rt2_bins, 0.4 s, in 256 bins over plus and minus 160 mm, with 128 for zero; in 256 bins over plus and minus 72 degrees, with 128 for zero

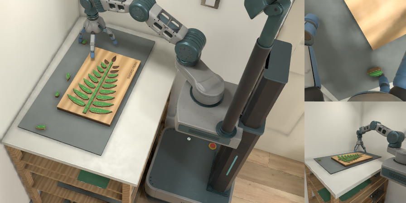R 675 -199 45, -10 -2 -99, 98 19 -10, 160, tips 0 -92 157, 124 0 138, 0 92 158, -124 0 139. Base. Camera 91 1109 1491, 11 -58 -81, -95 -29 8

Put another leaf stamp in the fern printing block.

0 134 128 148 128 126 119 30 128 138 128 128 128 128 128 118 128 128 128 128 128 128 128
